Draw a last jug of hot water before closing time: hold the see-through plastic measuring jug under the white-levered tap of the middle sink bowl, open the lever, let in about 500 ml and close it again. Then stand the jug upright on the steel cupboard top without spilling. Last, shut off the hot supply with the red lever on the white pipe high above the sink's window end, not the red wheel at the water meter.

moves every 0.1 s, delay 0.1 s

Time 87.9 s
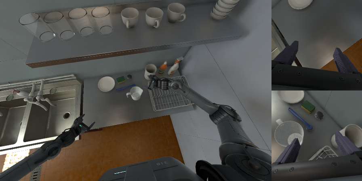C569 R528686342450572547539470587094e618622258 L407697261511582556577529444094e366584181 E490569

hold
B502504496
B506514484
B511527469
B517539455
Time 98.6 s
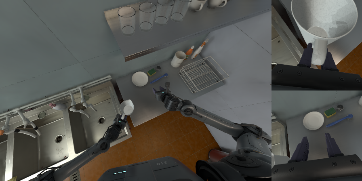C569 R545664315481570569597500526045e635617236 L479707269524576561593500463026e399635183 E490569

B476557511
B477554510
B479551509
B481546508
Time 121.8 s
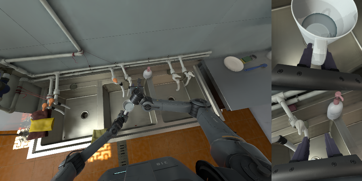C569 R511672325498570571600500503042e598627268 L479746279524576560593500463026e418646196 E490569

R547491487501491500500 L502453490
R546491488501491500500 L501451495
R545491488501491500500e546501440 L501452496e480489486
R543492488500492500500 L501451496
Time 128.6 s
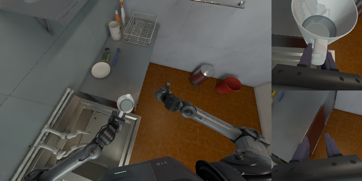C569 R545665315481569569596500527042e634620232 L480672270524576561593500463026e392630185 E490569

L498504529502499499500e510508512
L497506537502498499500e516512515
L497508541502497499500
L496507544502497499500
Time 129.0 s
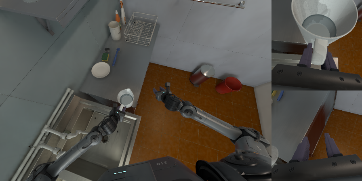C569 R545665315481570569596500527042e634620232 L480677286522576561594500466026e399636193 E490569

L495507545
L496507545502498499500
L497508543502497499500e520508524
L497508539502497500500
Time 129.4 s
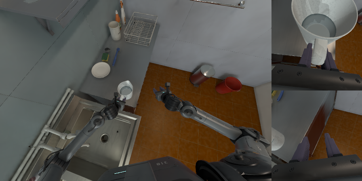C569 R545665315481569569596500527042e634620232 L478681305521576562595499469026e408641204 E490569

L498509533503498500500
L497514522
L498519510
L499518502
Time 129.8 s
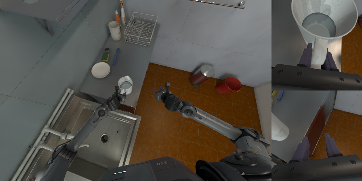C569 R545665315481569569596500527042e634620232 L478689315519575563596500471026e411641210 E490569

L500513500
L499510500
L499508500
L499503500
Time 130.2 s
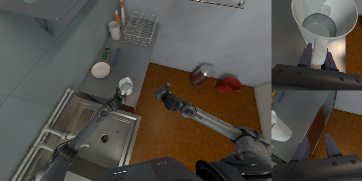C569 R545665315481569569596500527042e634620232 L477695315519575563596500471026e411641210 E490569

hold
hold
L500500501499500500529
hold
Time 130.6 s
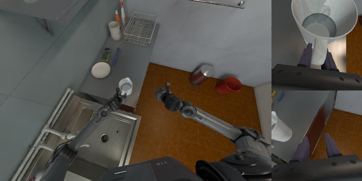C569 R545665315481569569596500527042e634620232 L477695315519576562596500471026e411641211 E490569

hold
hold
hold
hold
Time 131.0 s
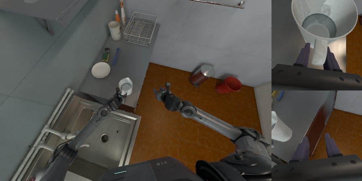C569 R545665315481569569596500527042e634620232 L477695315519576562596500471043e411641211 E490569

hold
hold
L499497496
L497492491e496500490
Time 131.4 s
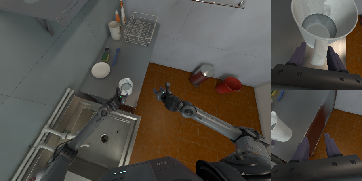C569 R545665315481569569596500527042e634620232 L477695315519576562596500471055e411641211 E490569

L494485483
L493478475
L490471473501499500490
L488467476
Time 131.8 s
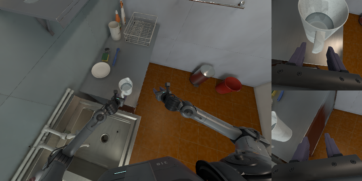C569 R545665315481569569596500527042e634620232 L474685305519575563596500471055e405639202 E490569

L484463487503499499500
L479458502505497499500e487492492
L475455513506496499500e491494498
L475455518507497499500e492494504
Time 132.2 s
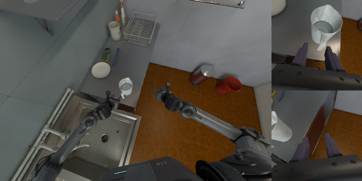C569 R545665315481569569596500527042e634620232 L465667304517571569597500475045e399635198 E490569

L475455519507497498500
L474454518507496498500
L474454518507496499500
L474455519507496499500
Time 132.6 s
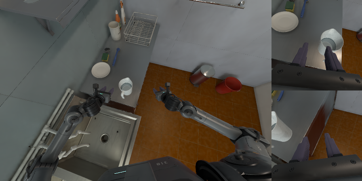C569 R545665315481569569596500527042e634620232 L454647312515562577598501480045e394631203 E490569

L476456518507496498500e493491515
L477460516506497498500e494491514
L482468513505497499500
L487477509503498500500
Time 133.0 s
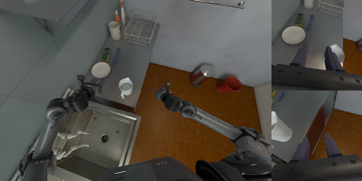C569 R545665315481569569596500527042e634620232 L444629319512555583599500485045e391627209 E490569

L493486505502499500500
L497495502
hold
hold
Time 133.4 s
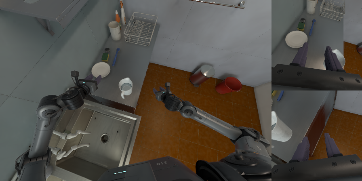C569 R545665315481569569596500527042e634620232 L442626320512553584599500486045e390626210 E490569

hold
L500500500
hold
L500500498
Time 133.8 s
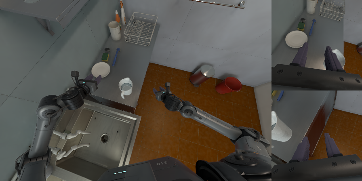C569 R545665315481569569596500527042e634620232 L442626320512553584599500486045e390626210 E490569

hold
hold
hold
B499501501
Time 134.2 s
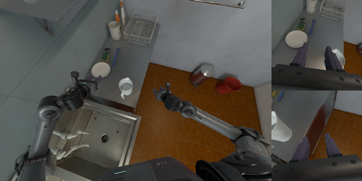C569 R545665315481569569596500527042e634620232 L442626320512553584599500486045e390626210 E490569

B495504505
B489509511
B481515517
B474521524
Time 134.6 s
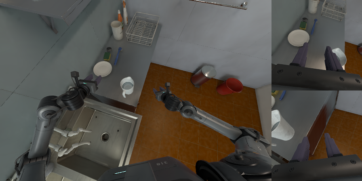C569 R545665315481569569596500527042e634620232 L442626320512553584599500486045e390626210 E490569

B468526530
B463530535
B458533540
B453537544
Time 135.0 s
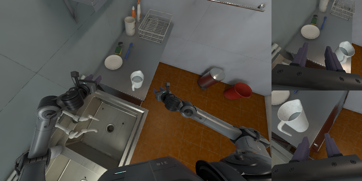C569 R545665315481569569596500527042e636620233 L442626320512553584599500486045e391626214 E490569

B450539546
B447541549
B446541550
B446541551
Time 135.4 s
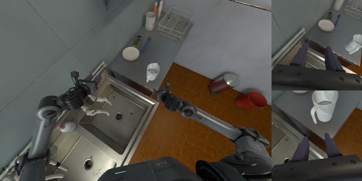C569 R545665315481569569596500527042e634620232 L442626320512553584599500486045e390626210 E490569

B447541550
B448540548
B451538546
B454536543
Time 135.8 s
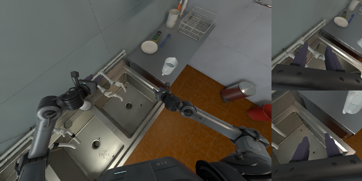C569 R545665315481570569596500527042e634620232 L442626320512553584599500486045e390626210 E490569

B459532539
B464528534
B470524528
B477519522
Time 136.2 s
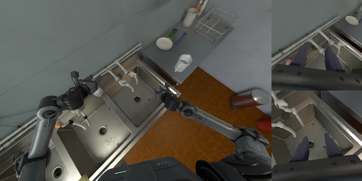C569 R545665315481570569596500526042e634620232 L442626320512553584599500486045e390626210 E490569

B484514516
B490508509
B496504504
B498506505
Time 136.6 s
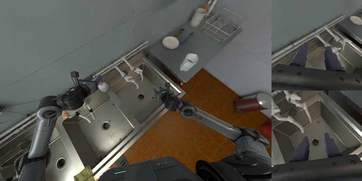C569 R545665315481570569596500527042e634620232 L442626320512553584599500486045e390626210 E490569

B496513510
B493523518
B489532525
B486539531
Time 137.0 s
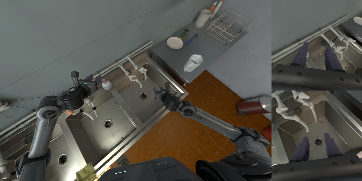C569 R545665315481569569596500527042e634620232 L442626320512553584599500486045e390626210 E490569

B484545536
B482551540
B480556544
B478560548
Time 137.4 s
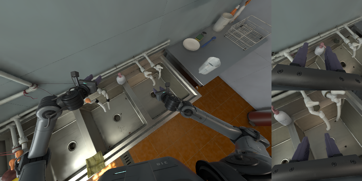C569 R545665315481569569596500527042e634620232 L442626320512553584599500486045e390626210 E490569

B477562550
B477564551
B477564551
B477563550
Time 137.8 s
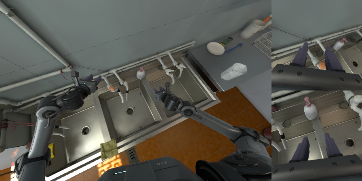C569 R545665315481569569596500527042e638620231 L442626320512553584599500486045e393626214 E490569

B477561549
B479558547
B481553543
B483548538
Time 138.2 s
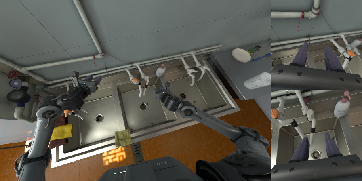C569 R545665315481570569596500526042e634620232 L442626320512553584599500486045e390626210 E490569

B485542534
B487535529
B490528522
B494520515
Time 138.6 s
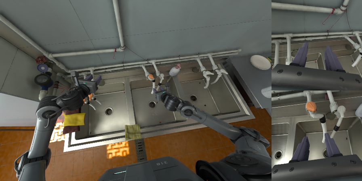C569 R545665315481569569596500526042e636620232 L442626320512553584599500486045e391626212 E490569

B497511509
hold
hold
hold
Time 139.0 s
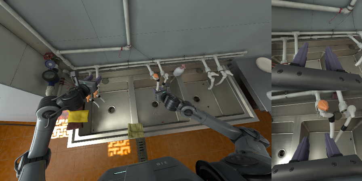C569 R545665315481569569596500527042e634620232 L442626320512553584599500486045e390626210 E490569

hold
hold
hold
hold
E512487
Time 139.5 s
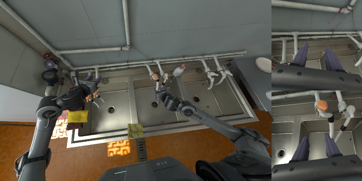C569 R545665315481569569596500527042e634620232 L442626320512553584599500486045e390626210 E490569

E536461
E567428
E595397
E615376
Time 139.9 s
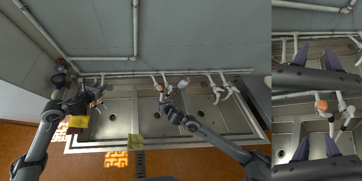C558 R559668303494569572600500509042e632623206 L458629326526553580595500469045e387629227 E500558

E623368
E617374
E597395
E567428
